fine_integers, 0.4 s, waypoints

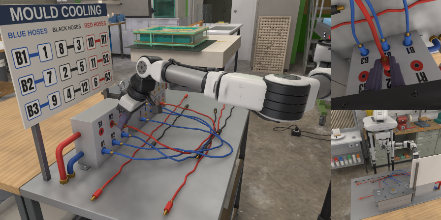R 851 232 123, 49 1 -87, 0 100 1, 15. Base. Camera 424 891 489, 35 -85 -38, -93 -38 -2
85134,23156,12263,61,26262,124,1477,0,0,0

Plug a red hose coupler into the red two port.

85728,23219,12293,-2,26236,164,44,-23,31,1
